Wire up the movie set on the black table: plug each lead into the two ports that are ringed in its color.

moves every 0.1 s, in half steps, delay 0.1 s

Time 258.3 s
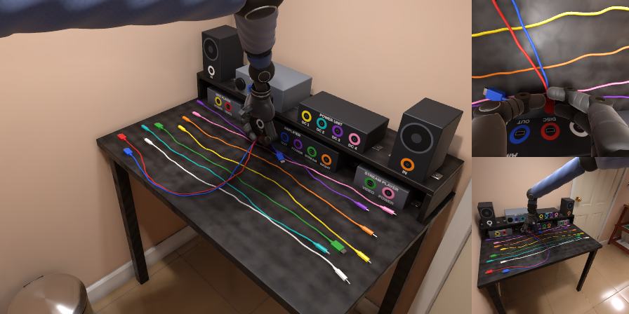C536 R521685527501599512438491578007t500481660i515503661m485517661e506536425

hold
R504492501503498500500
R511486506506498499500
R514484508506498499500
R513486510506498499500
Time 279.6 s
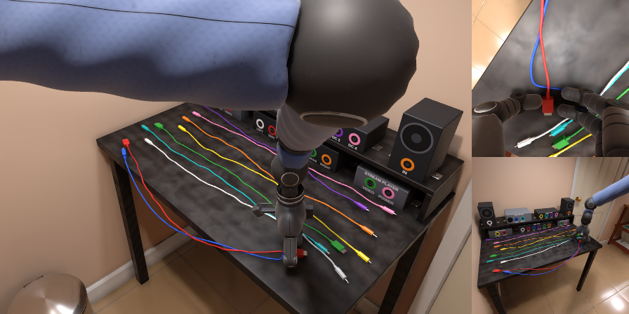C536 R537690412511599501513497599028t500475658i515527662m485524660e521530330

Ri500499500
Ri500499500
Ri500498499
Rt500504500i500493499m500495500
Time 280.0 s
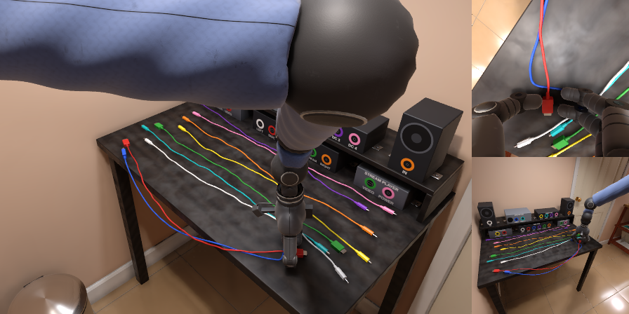C536 R536690412511599501513497599027t500475658i515526662m485524660e521530330

hold
Ri500493499m500495500
Rt500503500i500494499m500495500
Ri500494499m500495500
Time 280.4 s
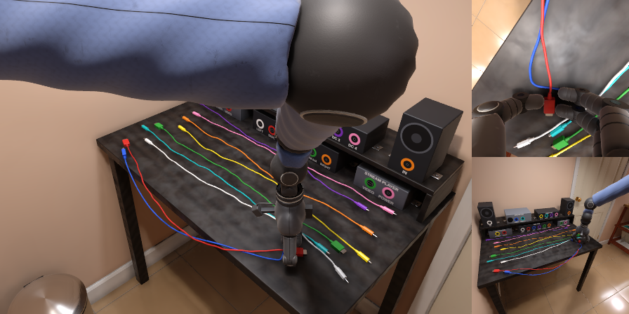C536 R536690412511599501513497599018t500479658i515520661m485518660e521530331

Rt500499500i500494499m500500501
Rt500497500i500495500m500501500
Ri500495500
Ri500495500
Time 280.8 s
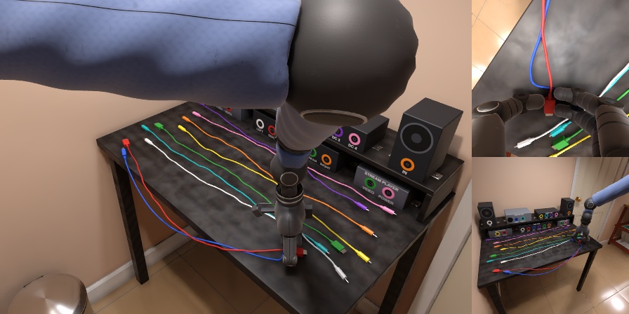C536 R536690412511599501513498599015t500478658i515514660m485518660e521530331

R498498499i500495500
Ri500495500
Ri500495500
Ri500495500
